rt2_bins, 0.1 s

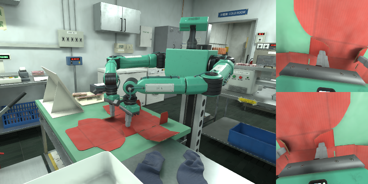R 672 -167 41, 2 9 -100, -17 -98 -9, 0. L 699 -10 41, -1 -9 -100, -16 -98 9, 0. Base. Camera 1260 537 427, -73 -63 -26, -66 75 4

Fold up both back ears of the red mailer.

0 127 125 138 126 129 128 255 129 131 138 130 128 128 255 128 128 128
